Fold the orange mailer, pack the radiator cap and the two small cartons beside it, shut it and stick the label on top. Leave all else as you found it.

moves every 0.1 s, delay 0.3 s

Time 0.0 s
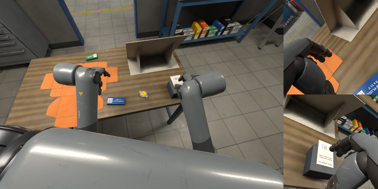C561 R552620325499600500517500599096t517487622i529606624m506607625r482607621e564622228 L447620334500600500483500401096t517513622i529394623m506393625r482393621e444622239 E509561

hold
B505500500
B517500500
B532500500
B544500501
B552500501
B553500501
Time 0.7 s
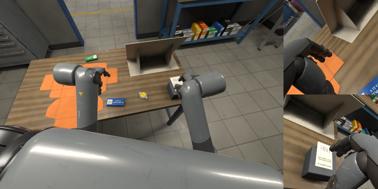C561 R552620325500600501517499599096t517487622i529606624m506607625r482607621e565622230 L447619335500600501483501401096t517513622i529394623m506393625r482393621e444622241 E509561

B548500500
B537500500
B522500500
hold
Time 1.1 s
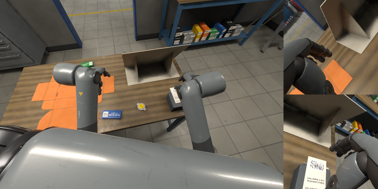C561 R552621324499600500517500599096t517487622i529606623m506607625r482607621e564622224 L447620334500600500483500401096t517513622i529394623m506393625r482393621e443622235 E509561

hold
hold
hold
hold
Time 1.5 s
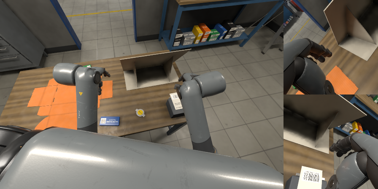C561 R552620324499600500517501599096t517487622i529606623m506607625r482607621e564622228 L447620334500600500483500401096t517513622i529394623m506393625r482393621e444622238 E509561

hold
hold
hold
hold
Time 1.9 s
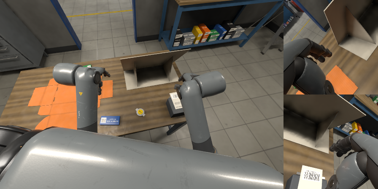C561 R552620325499600500517500599096t517487622i529606623m506607625r482607621e564622228 L447620334500600500483500401096t517513622i529394623m506393625r482393621e444622238 E509561

hold
L494497515502507498500t500499500r500503500e481501512
L487494528505515495500t500492502i500504501m500502500e461499523
L484492533507517494500t500499501i500502501r500502500e454496525
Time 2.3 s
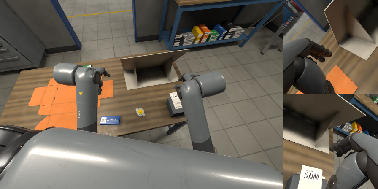C561 R552620325499600500517500599096t517487622i529606623m506607625r482607621e564622229 L447620334500600500483500401096t517513622i529394623m506393625r482393621e444622239 E509561

L483492533507517494500t500500501m500503500e463494526
L484491533507517494500e471492528
L486490534507517494500m500501500e475490529
L485491533507517494500
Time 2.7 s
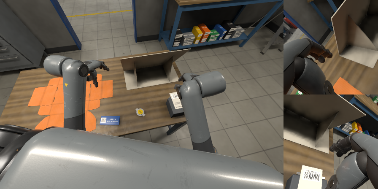C561 R552620325499600500517500599096t517487622i529606623m506607625r482607621e565622228 L443617346506600507464509407096t517509623i529396624m506395625r482396621e431622247 E509561

L484492533507517494500
L484492534507517494500
L484491534507517494500
L485491533507517495500
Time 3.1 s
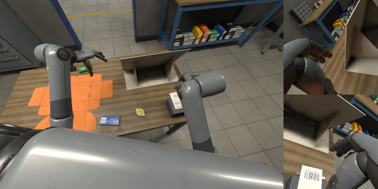C561 R552620325499600500517500599096t517487622i529606623m506607625r482607621e564622229 L437614361518598513442521421096t517510623i529396624m506396625r482396621e420618260 E509561

L485492533507516495500
L485492533507516495500
L485492533506516495500
L485492533506516495500
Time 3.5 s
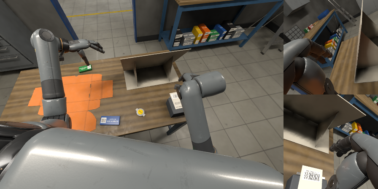C561 R552620325499600500517500599096t517487622i529606623m506607625r482607621e564622228 L431610376530594516426533442096t517510623i529396624m506396625r482396621e414610276 E509561

L486492531506515495500
L491495519504509497500
L497499506
hold
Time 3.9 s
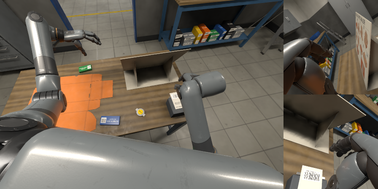C561 R552620325499600500517500599096t517487622i529606623m506607625r482607621e564622228 L425606391542589515417545466096t517510623i529396624m506396625r482396621e412596295 E509561

hold
L500500500500500500500
hold
L497503500499497501500
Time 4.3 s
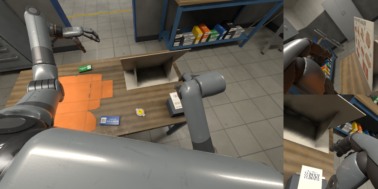C561 R552620325499600500517500599096t517487622i529606623m506607625r482607621e564622229 L423605394544588515416547472096t517510623i529396624m506396625r482396621e411588303 E509561

L490509500497489502500
L485513500495484502500
L484514499494482502500
L484515500494482503500
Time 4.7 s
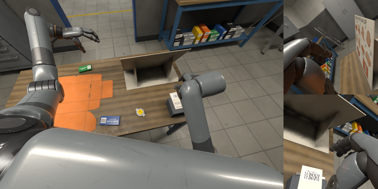C561 R552620325499600500517500599096t517487622i529606623m506607625r482607621e564622228 L422606394543589516417546468096t517510623i529396624m506396625r482396621e411589302 E509561

L484515501494482503500
L484515501495482503500
L485515501495482503500
L485514501494482503500e504511489
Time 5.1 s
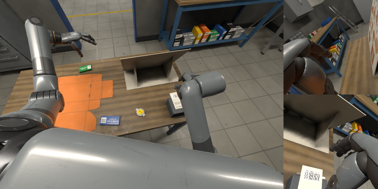C561 R552620325499600500517500599096t517487622i529606623m506607625r482607621e564622229 L415613395535592518428539443096t517510623i529396624m506396625r482396621e410595295 E509561

L484514501494482504500
L484515501495482504500
L484515501495483503500
L484514501495483503500
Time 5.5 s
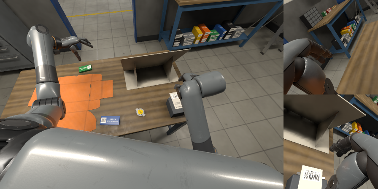C561 R552620325499600500517500599096t517487622i529606623m506607625r482607621e564622229 L407619395526595518446530422096t517510623i529396624m506396625r482396621e410600290 E509561

L484514501494482503500
L485515501494482504500
L485515502494482504500
L484514502495482503500
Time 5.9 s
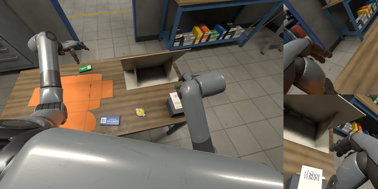C561 R552620325499600500517500599096t517487622i529606623m506607625r482607621e564622229 L400626396517597516468521408096t517510623i529396624m506396625r482396621e411603286 E509561

L484514501495482503500
L484515501494482504500
L484514502494483504500
L484515502494483503500
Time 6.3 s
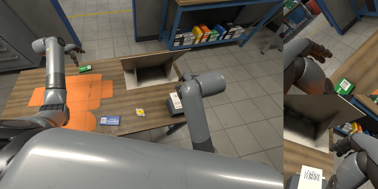C561 R552620325499600500517500599096t517487622i529606623m506607625r482607621e564622228 L393631396510599511491512401096t517510623i529396624m506396625r482396621e413605285 E509561

L484515502494482503500
L487511501496485503500
L494506501498493502500
L499502500
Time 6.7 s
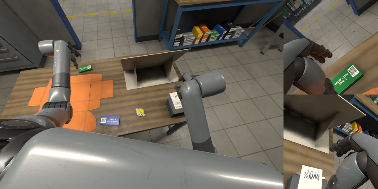C561 R552620325499600500517500599096t517487622i529606623m506607625r482607621e564622228 L385639397503600503521502402096t517510623i529396624m506396625r482396621e415605288 E509561

hold
hold
L501514511t500494501i499507501m500505500r500505500
L502529522500499500500t500489501i499512501m500511500r501511500
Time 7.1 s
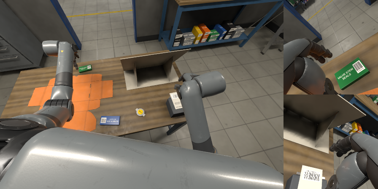C561 R552620325499600500517500599096t517487622i529606623m506607625r482607621e564622228 L382641397500600500530500405096t517510623i529396624m506396625r482396621e417604290 E509561

L502534525t500488501i499512500m500512500r501512500
L502534523i499509499m500512500r501512500
L501533516501500501500i499510500m500512500r501512500
L500532508t500497498i499511500m500512500r501512500
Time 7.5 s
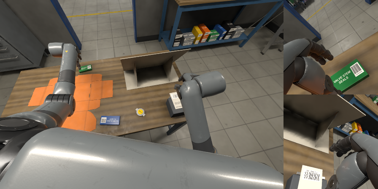C561 R552620325499600500517500599096t517487622i529606623m506607625r482607621e564622229 L383649403501600500531499405082t517503624i528406625m506404625r483404621e418601295 E509561

L500526502t500492499i499511500m500511500r501511500
L502520501t500490500i500504500m500505500r500505500e508477520
L499512500t500489500i500503500m500504500r500503500e506479516
L495505498500499501500t500498500i500502500m500501500r500502500e502490507
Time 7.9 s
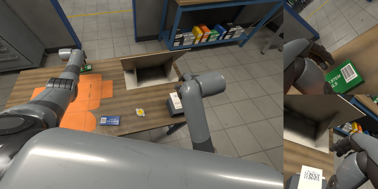C561 R552620325499600500517500599096t517487622i529606623m506607625r482607621e564622228 L384664409500600500531500405060t517495624i527419625m506419625r484419621e422591306 E509561

Lt500494499i500505499m500503499r500501500
Lt500493500i500506499r500502500
Lt500489499i499507499m500505499
Lt500488500
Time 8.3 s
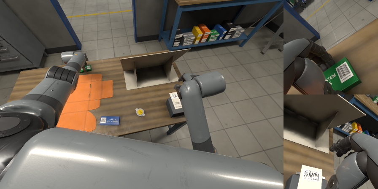C561 R552620325499600500517500599096t517487622i529606623m506607625r482607621e564622229 L383668409500600500531501405053t517491624i526422625m506421625r485422621e424584312 E509561

Lt500486499i499507499
Lt500486499i499508499m500505499r500502500
Lt501485499i499509499
Lt501484499m500506499
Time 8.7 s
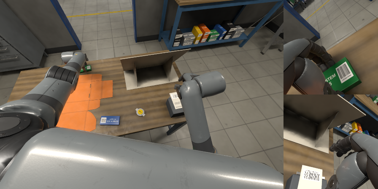C561 R552620325499600500517500599096t517487622i529606623m506607625r482607621e564622229 L383668409499600500531501405051t517491624i526423624m506423624r485422621e425584312 E509561

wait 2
L506496501499501499500e496515489
L503487499500500499500e494527480
L497481497e494524480
L497480497t501483499i499509499r500503499e494515485
L501481499
L506480495499501500500
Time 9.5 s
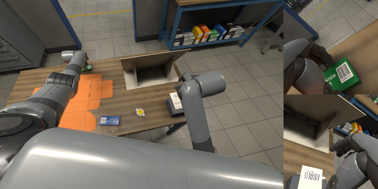C561 R552620325499600500517500599096t517487622i529606623m506607625r482607621e564622228 L385666409500600500530500405051t517490624i526424625m506423624r485423621e424590308 E509561

L513477487499503500500
L522480478500505500500
L530488469500506500500
L535495463500507499500
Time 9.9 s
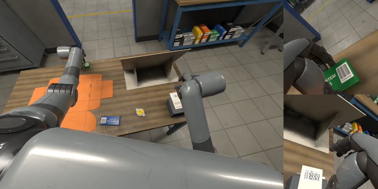C561 R552620325499600500517500599096t517487622i529606623m506607625r482607621e564622228 L385657408500600500531500405051t517491624i526424625m506423624r485423621e421596301 E509561

L537498461500508499500
L538500461499508499500
L539501461499508499500
L539501461499508499500
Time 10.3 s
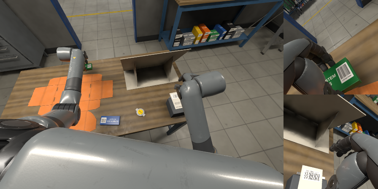C561 R552620325499600500517500599096t517487622i529606623m506607625r482607621e564622229 L396650395499600501523501403051t517491624i526424625m506423624r485423621e422610285 E509561

L538500461499508500500
L538500461499508500500
L538501461499508499500e499505460
L538501460499508499500e495502460
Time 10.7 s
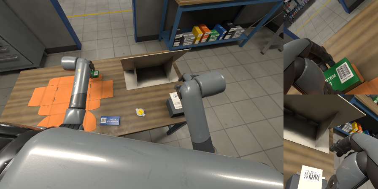C561 R552620325499600500517500599096t517487622i529606623m506607625r482607621e564622228 L412650377499600501512501401051t517491624i526424625m506423624r485423621e426618266 E509561

L538501460499508499500e500500461
L539500461499508499500e494496463
L540501462499508499500e493494466
L542503466499507499500
